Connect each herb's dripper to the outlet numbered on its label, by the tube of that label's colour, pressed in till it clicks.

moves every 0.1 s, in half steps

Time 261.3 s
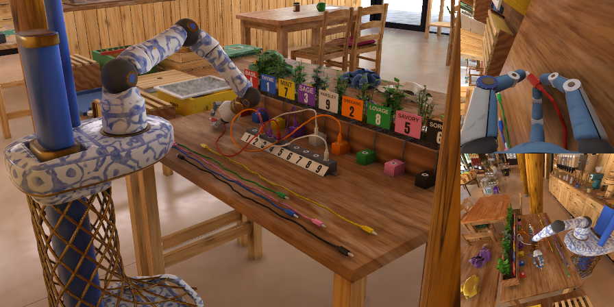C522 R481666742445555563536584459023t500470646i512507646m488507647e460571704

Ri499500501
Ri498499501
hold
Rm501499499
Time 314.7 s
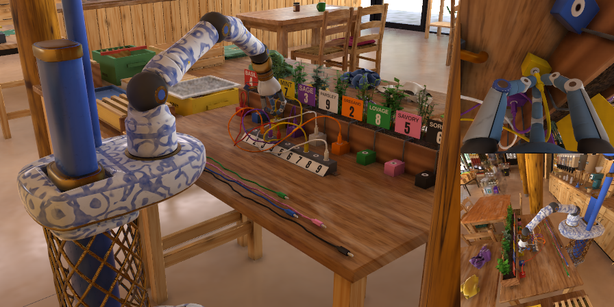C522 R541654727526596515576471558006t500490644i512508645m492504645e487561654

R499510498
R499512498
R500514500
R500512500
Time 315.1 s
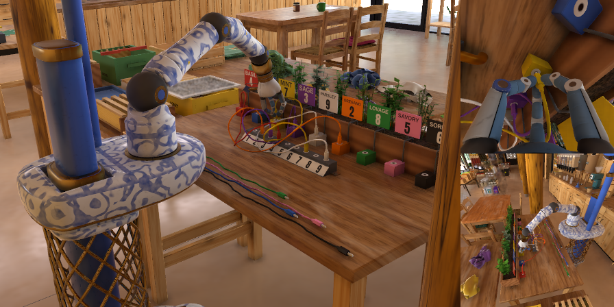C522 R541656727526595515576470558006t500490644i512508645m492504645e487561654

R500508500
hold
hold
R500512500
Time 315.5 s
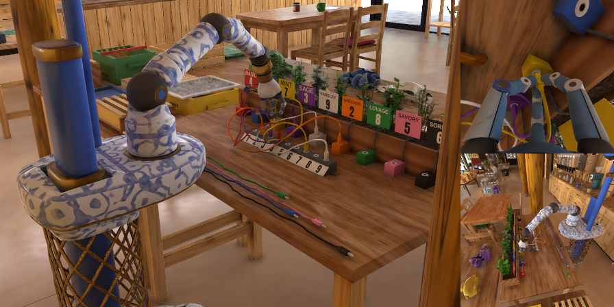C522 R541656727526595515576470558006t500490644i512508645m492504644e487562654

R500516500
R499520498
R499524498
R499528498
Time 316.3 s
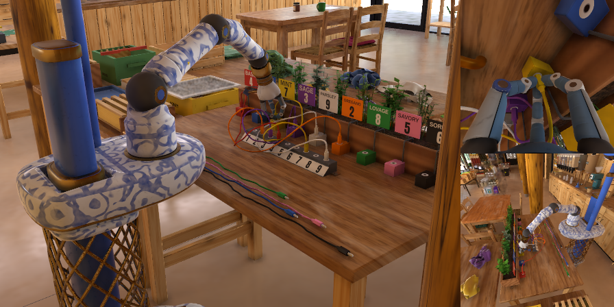C522 R541658727527595516576469557006t500492643i512509644m492505645e487563655

Rt500527480i464477465
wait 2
R502520499
R502510499
R503500500
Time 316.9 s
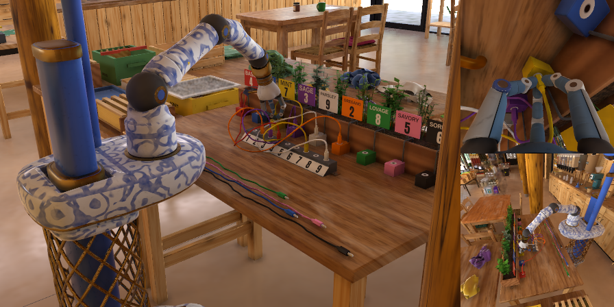C522 R541658727526595516576470558006t500492642i512509645m492505645e487562655

R503494500
R503492500
hold
hold
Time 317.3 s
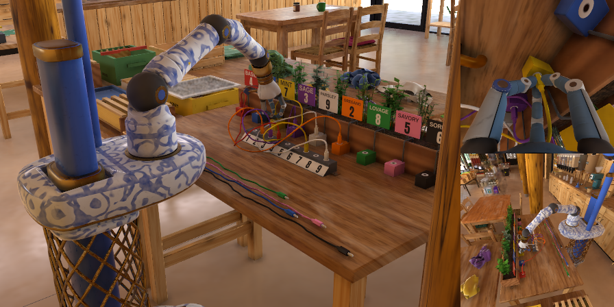C522 R541658727525596515576471558006t500491643i512508645m492504645e487563655

Rt500515491i479487486m521488485
Rt500501500i499500500m501500500
Rt500499500i501500500m499500500
Rt500499499i501501499m499501499
Rt500499499i500501499m499501499
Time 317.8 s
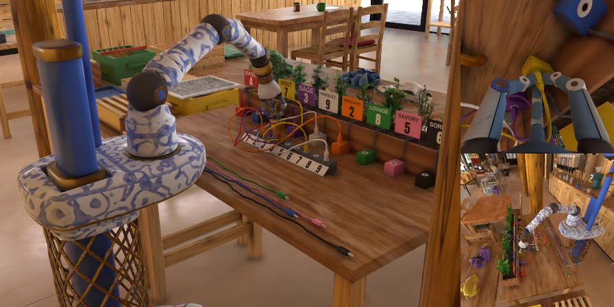C522 R541657727526596515576471558011t500488645i515509646m490505646e487562655

Rt500499499i501501499m498501499
Rt500490501i508504501m490506501
Rt500480502i516508501m484509502
Rt500477502i518509501m481511501
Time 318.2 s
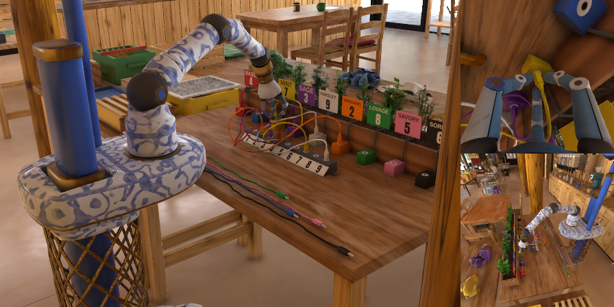C522 R541657727526595515576471558028t500478645i521513646m482510646e487562655

Rt500481502i515508501m483510501
Rt500490500i508504500
Rt500496500m494504500
Rm497502500
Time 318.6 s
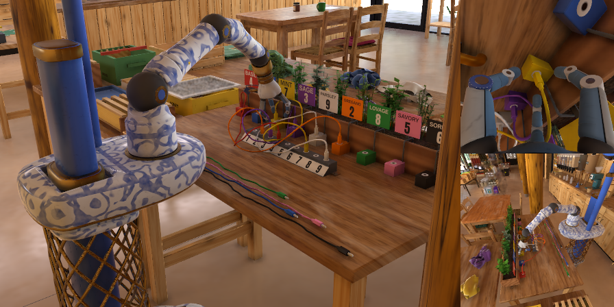C522 R541657727526596515576471558063t500460646i535520646m466519647e487562655

hold
hold
hold
R497488497498500501500
R493466495497500503500
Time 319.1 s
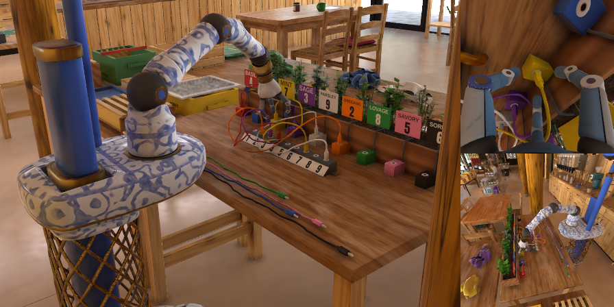C522 R541655727525596514576471558064t500460646i535520646m465520647e487562655

R482444489494500508500
R469428476489500515500
R461414470486500520500
R456400467484502524500
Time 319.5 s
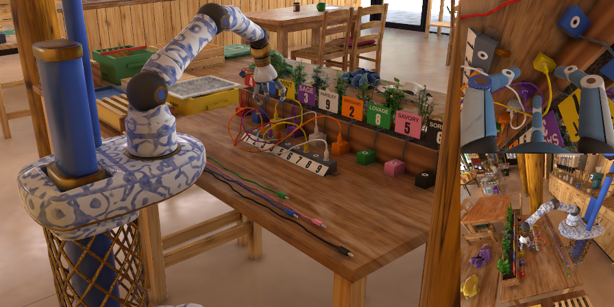C522 R534639722515599507579484560064t500460646i535520646m465520647e486554651

R454392471484504522500
R449390481487508516500
R434400491494518511500
R412420499495530507500e461454489
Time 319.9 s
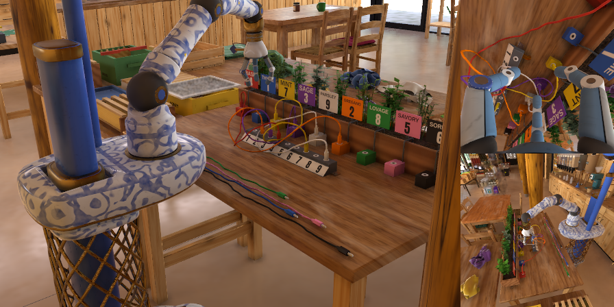C522 R521618718505600500585496552064t500460646i535520646m465520647e482545648

R393446508497540505500
R383474511498546504500
R379494512498548504500
R379506510500548503500
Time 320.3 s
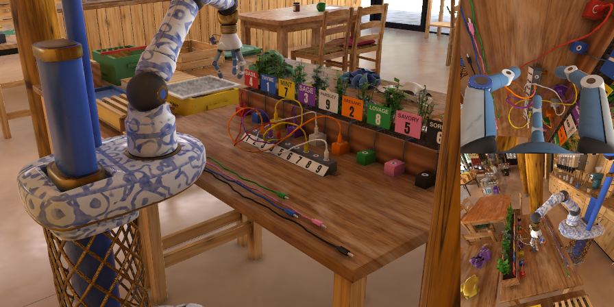C522 R500613721503600498597498526064t500460646i535520646m465520647e471536646

R380512511500550503500
R382514510501550504500
R382514510501550504500
R380512511501550504500
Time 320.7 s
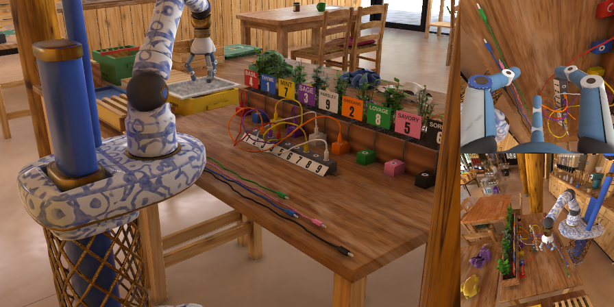C522 R471616723500600499599500485064t500460646i535520646m465520647e459532647

R382514510500550503500
R382514510501550502500
R382514510501550502500
R380516511503548503500
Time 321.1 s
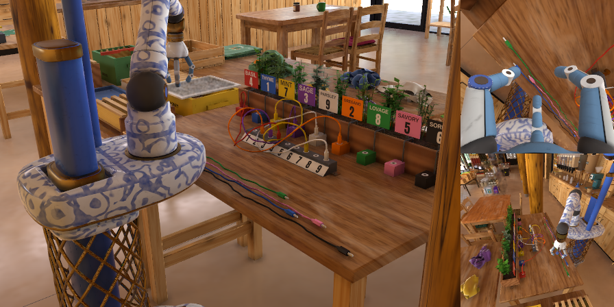C522 R449619726499600500589501455064t500460646i535520646m465520647e447532648

R387534510503546503500
R399558508501544502500
R419582507501536502500
R440602504501526502500
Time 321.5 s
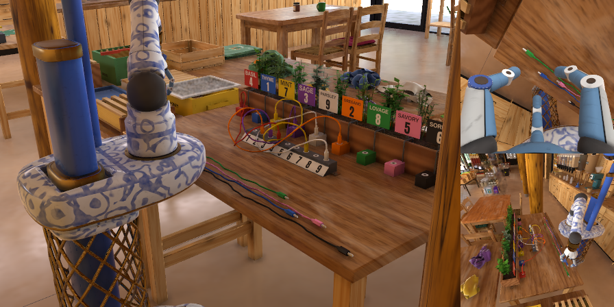C522 R426633728498600501570502428064t500460646i535520646m465520647e436536652

R459606504501518502500
R470598502501514502500
R477582501503510500500
R484562500503508500500
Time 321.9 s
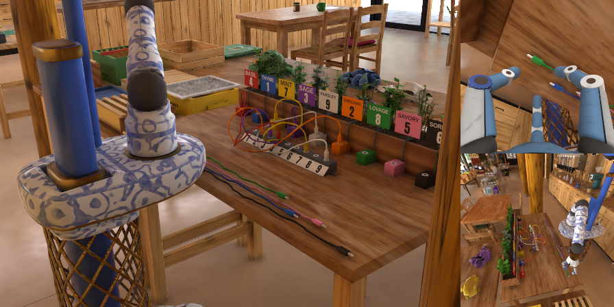C522 R420653728498600502562503422064t500460646i535520646m465520647e430545659

R490540501
hold
R500502500
hold
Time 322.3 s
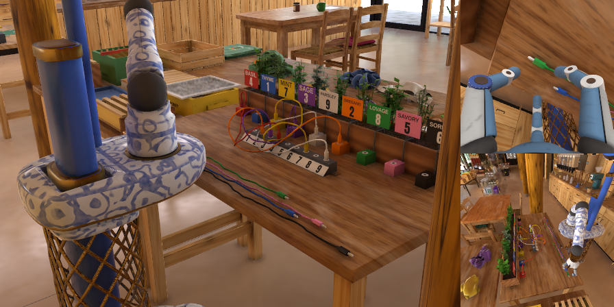C522 R419656729498600503561503421064t500460646i535520646m465520647e429548660

hold
R500500500500502500500
Rt500509500i491495500m509495500
Rt500510500i488493501m513493501
Ri488493501m513493501
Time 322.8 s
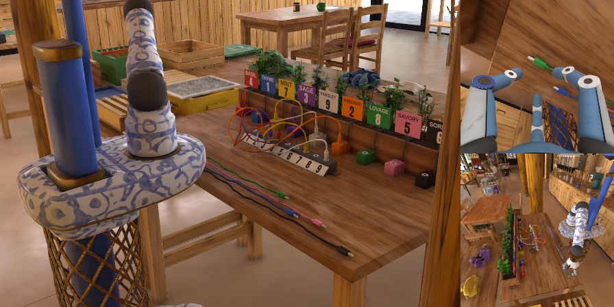C522 R419656729498600503561503421051t500467646i529517647m471517647e429548660

Ri487493500m513493500
hold
Rm505497499
hold
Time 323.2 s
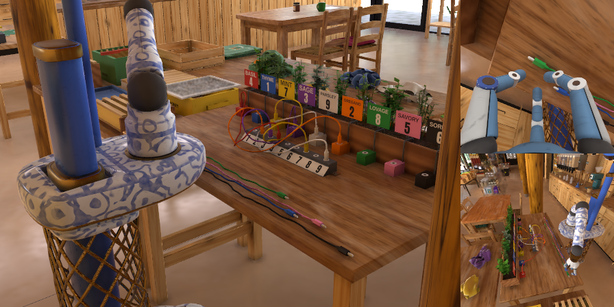C522 R419656729498600503561503421031t500470646i517510647m483510647e429548660

hold
hold
hold
R507514505
R512530508
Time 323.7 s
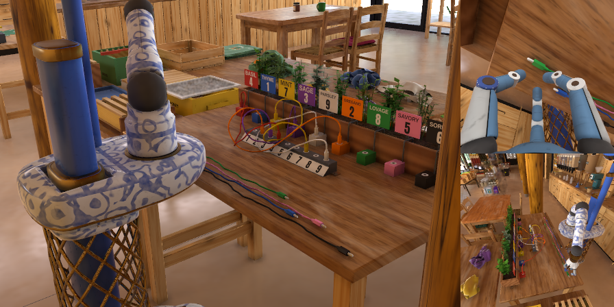C522 R420658729498600503561503421030t500470646i517510647m483510647e429549661

R515538511
R513536509
R508528506e510520512
R503522503
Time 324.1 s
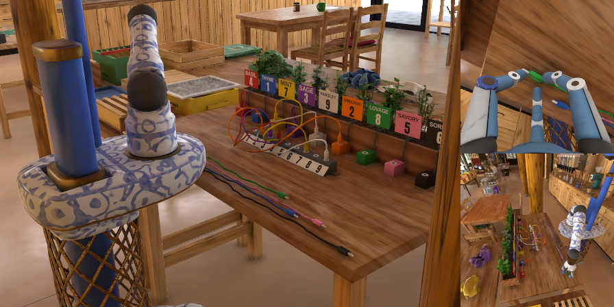C522 R422665731498600502561503421030t500470646i517510647m483510647e431554664

R502516499
R500512500
R500510500
R502510499t500500501
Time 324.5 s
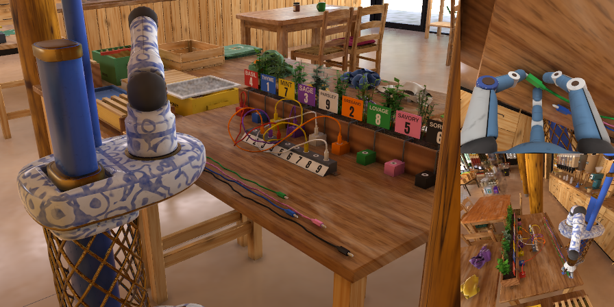C522 R422667731498600503561504421030t500470646i517510647m483510647e431556665

hold
R500506497
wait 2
Ri497498500m503498500
hold
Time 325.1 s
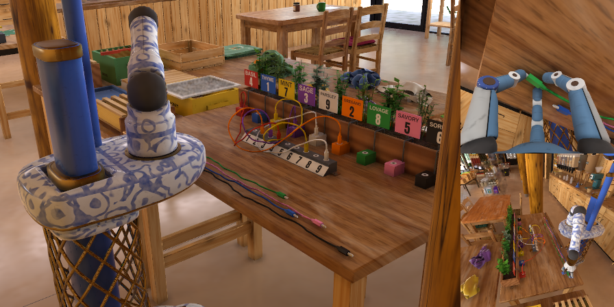C522 R422668731497600504561504421028t500470647i515509647m484509647e431556665

Rt500499500
Ri497498500m503498500
hold
Rm502499500
Rt500501500i497498499m503499499
Ri496498499m504498499
Rt500502500i495498498m505498498
Rm505498498
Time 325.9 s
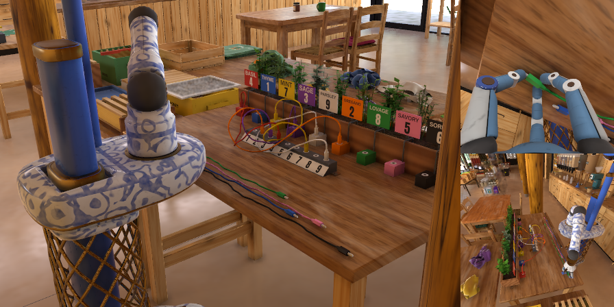C522 R422668731497600503561504421023t500470646i512507647m488507647e431556665

Rt500503501i495498498m505498498
Rm506498498
R502506499500500500500
R503504497509500508500
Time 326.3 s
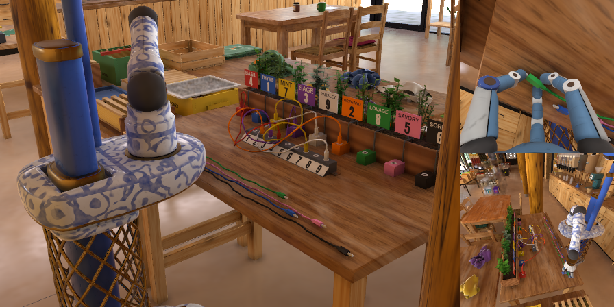C522 R422668731497600504561505421022t500471647i512507647m488507647e431555665

R505504493520500517500
R505502493527500522500
R505500493530500522500i500501500m499501500
R503498495531500524500
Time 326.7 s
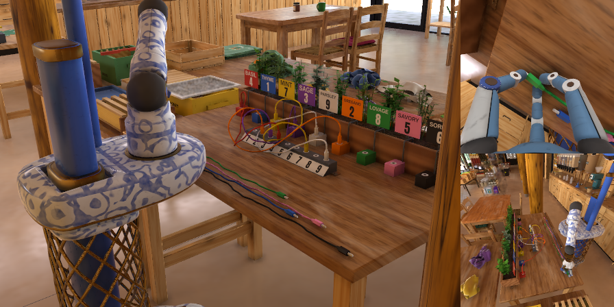C522 R422667731484596522558527424020t500471648i512506647m489506647e442548662

R505498493529500525500
R506498495529500525500t500501500
R506498495531500524500
R505498496531500524500
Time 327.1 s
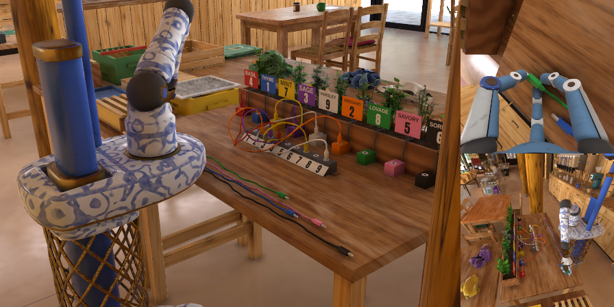C522 R423667730469585541552552432022t500472648i513507647m487507647e464549659

R503498495529500525500
R505496496529500525500
R505496496532500525500
R503496497532500525500
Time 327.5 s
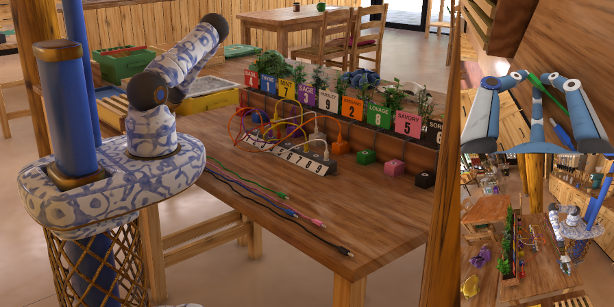C522 R423667729456569558542572445022t500472648i513507647m487507647e490565654

R504496499531500524500
R504496499520500517500
hold
hold
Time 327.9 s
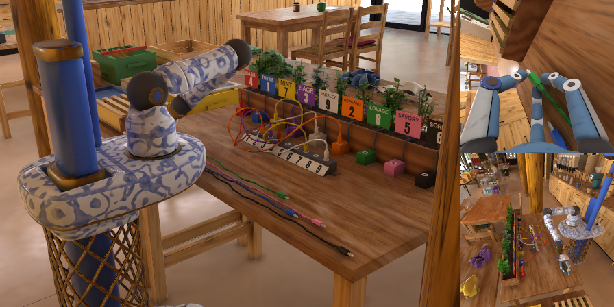C522 R423666729449555567533584456022t500472648i513507647m487507647e504581647

hold
hold
Rt500505499i497498500m503498500
Rt500508499i495497500m505497500
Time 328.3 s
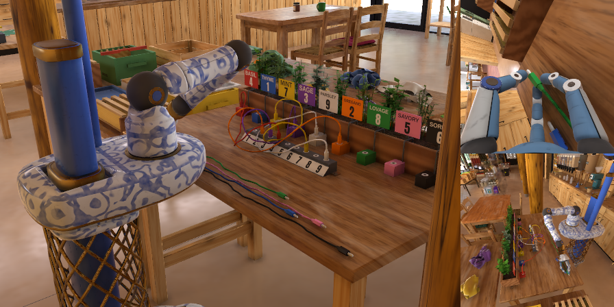C522 R423666729449554567533584457021t500473647i512507647m488507647e504581647

hold
Rt500506500i500500499m501500499
Rt500505500
Rt500505500
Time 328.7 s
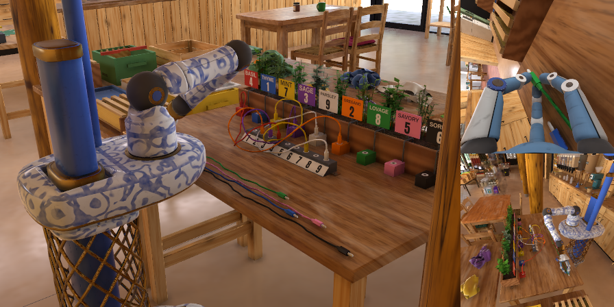C522 R423666729449554567533584457014t500481647i512506647m488506647e504581647

Rt500506499
Rt500512494i482490490m518490490
Rt500523485i467482474m532481474
Rt500531477i459477458m540477458
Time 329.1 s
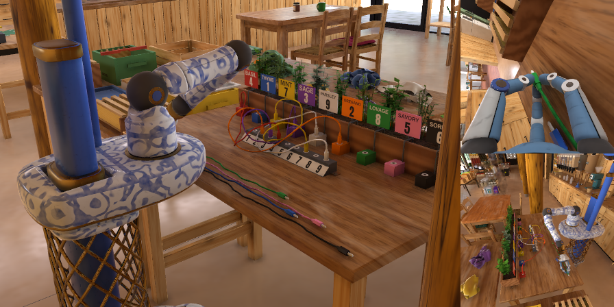C522 R423666729449554567533584457008t500486646i510505646m490505646e504581647

Rt500530478i461479460m539479460
R499494498499500498500
R499488498497500497500
R498478501491500492500t500528480
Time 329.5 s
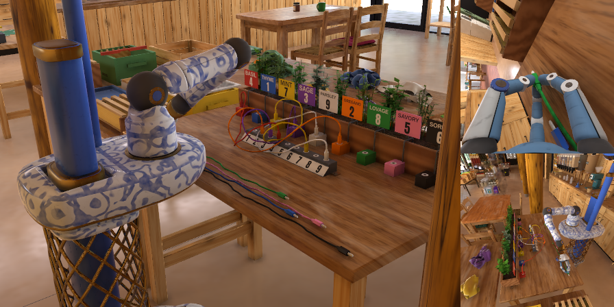C522 R423665729450556566534583456006t500488644i510505646m491505646e503579647

R498470501484498487500
R497460500477498483500
R498456501476500481500
R498454501479500481500
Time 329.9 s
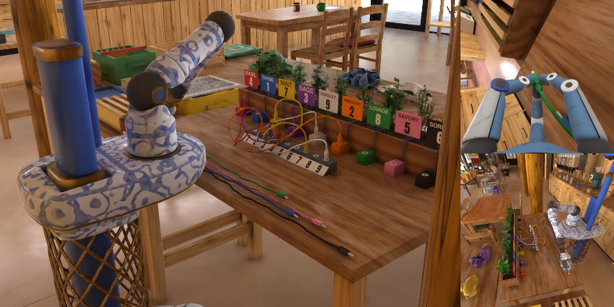C522 R423658729456569557542572445006t500488645i510505646m491505646e489557651

R498458501481500484500
R498472501
R498488501
R501498502499500498500
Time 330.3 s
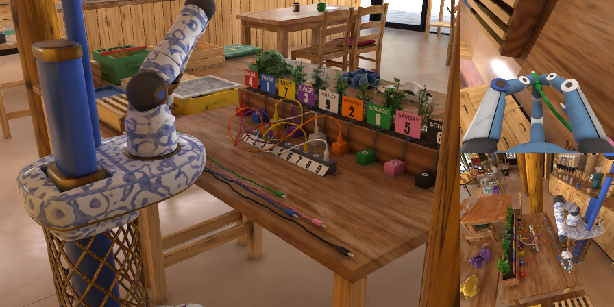C522 R423652729461576551547565440006t500488645i510505646m491505646e477545650

hold
hold
Ri461480460m539480460
hold
hold
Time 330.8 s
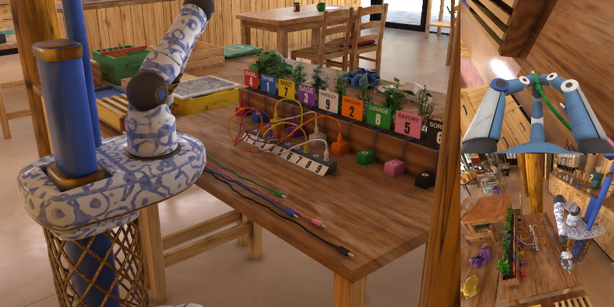C522 R423652729461577551547564439006t500488644i510505646m491505646e477545650

R506478495495504497500
R513452491489508494500
R517426486485510489500
R527410482481512487500e412414444
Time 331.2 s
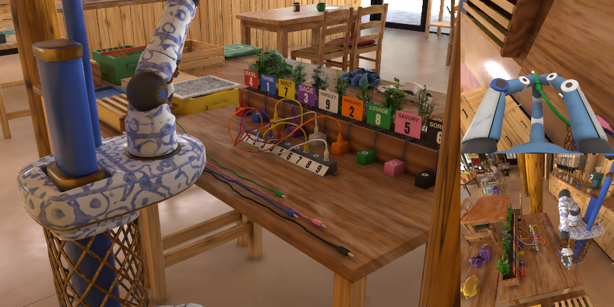C522 R426641727468583546547556432006t500488644i510505646m491505646e468534645

R542400475478516484500e416420433
R559404465476518484500
R580426452477516486500
R596452443480514486500
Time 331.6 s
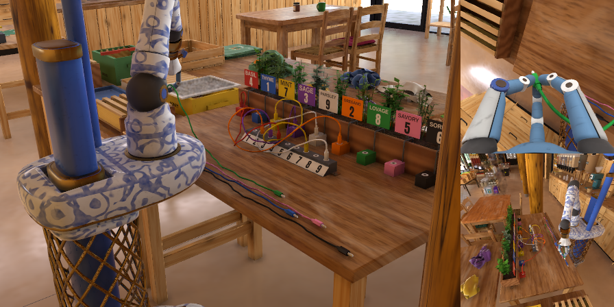C522 R440624718482591536542541419006t500488644i510505646m491505646e455520631

R607474440481512487500
R610484437482510489500t500527481i460481460m540480460
R611490436484510490500
R613492434485510492500
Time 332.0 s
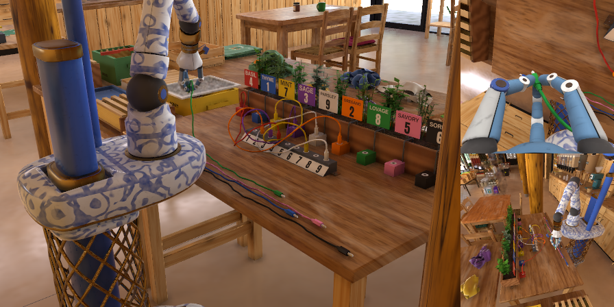C522 R463620705491596527538528412006t500488644i509505646m491505646e456516622

R611492436485510492500
R614490436484510490500
R611490436484510490500
R611492436484510490500
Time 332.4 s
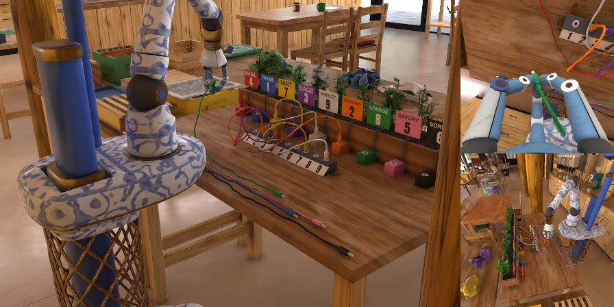C522 R486618691498598517533517407006t500488644i509505646m491505646e458514618

R611492436484510490500
R610492437485510492500i460480459m540480459
R610490437485510492500
R611490436483510493500
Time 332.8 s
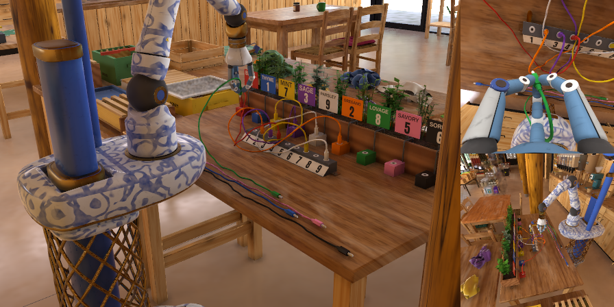C522 R510616677504600507526505404006t500488644i509505646m491505646e463515616

R611492436483510493500
R610492437485510492500
R608490438485510492500
R608490438483510493500t500529479i462478461m538478461e548520509
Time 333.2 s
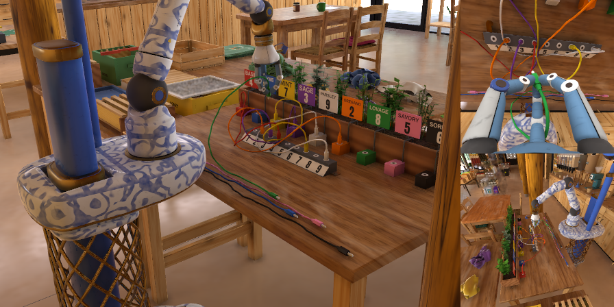C522 R533614664508600495519494402006t500488644i509505646m491505646e470518618

R611492439483510493500
R611492439483510493500
R608494438483510493500
R607502437485510495500
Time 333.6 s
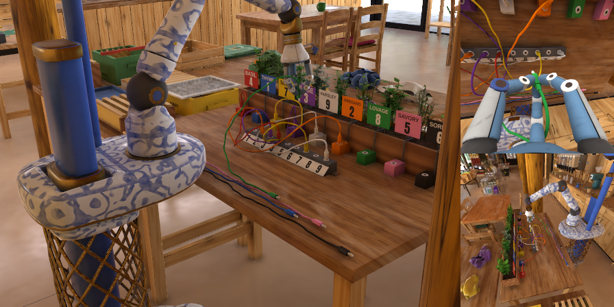C522 R556613650511598483511482402006t500488644i510505646m491505646e482524620

R593534443486508496500
R577568452489506496500
R549598465492504499500
R523614475496502501500
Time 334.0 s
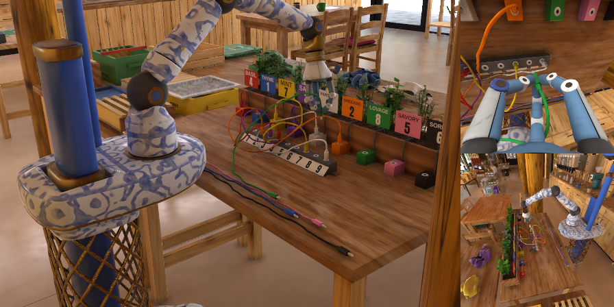C522 R569625641510596475507475403006t500488644i510505646m491505646e494535624

R501610480495502504500
R489596481492502507500
R480572483492504509500
R478550484492504509500
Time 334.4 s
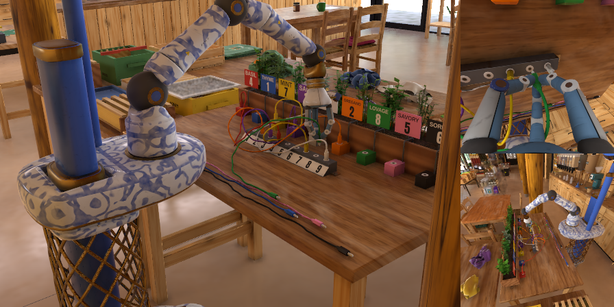C522 R567646636503595470506470405006t500488644i510505646m491505646e500544628

R485524489
hold
hold
hold
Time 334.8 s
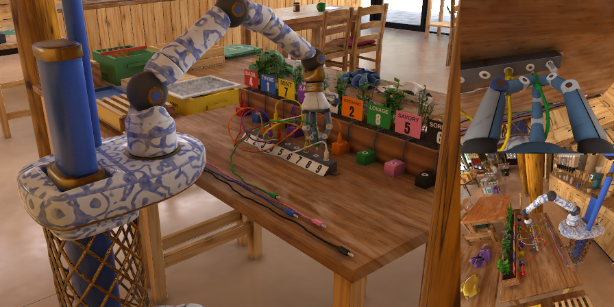C522 R566648635502595469506469405006t500488644i510505646m491505646e501545629

R500506503
R498512504501500502500e509508495
R498516501
R500514500
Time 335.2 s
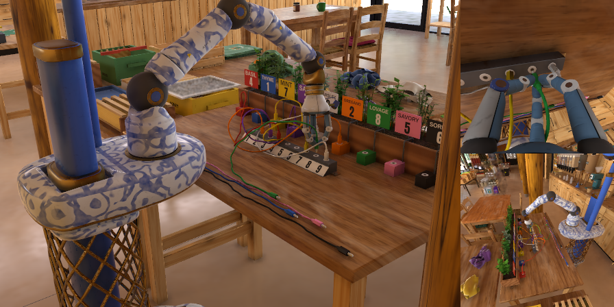C522 R566651635501595469506469405006t500488644i510505646m491505646e502547628

R499512498
R499510498
R497508497
R497508497
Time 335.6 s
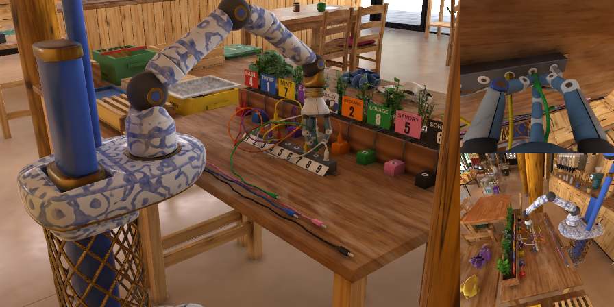C522 R565653635501595469506469405006t500488644i510505646m491505646e503547628

R499510498
R500510500
R500510500
R500514500
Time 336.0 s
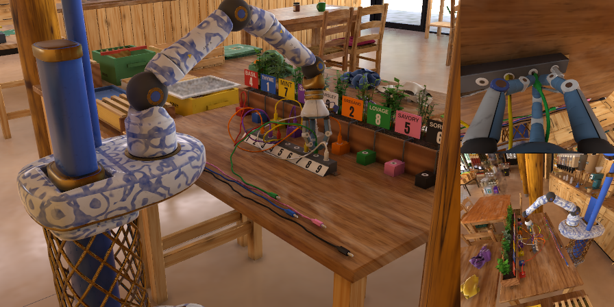C522 R565654635502595469506469405006t500488644i510505646m491505646e503548629

hold
hold
hold
R498510501
R498516501
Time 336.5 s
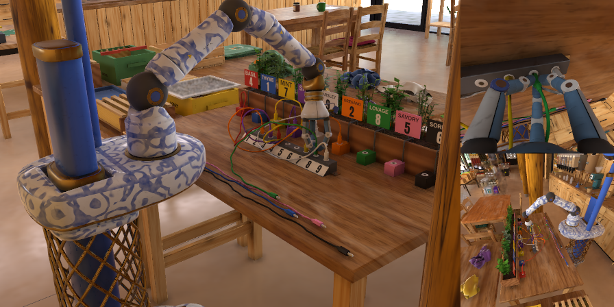C522 R565655635502595469506469405006t500488644i510505645m491505646e503549629

R500520503
R500524503
R498526501
R498528501
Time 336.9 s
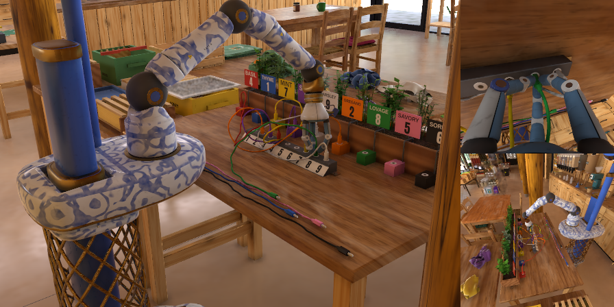C522 R565657635502595469506469405006t500489644i509506645m491506645e504550629

R500526503
R500530503
hold
R498526501
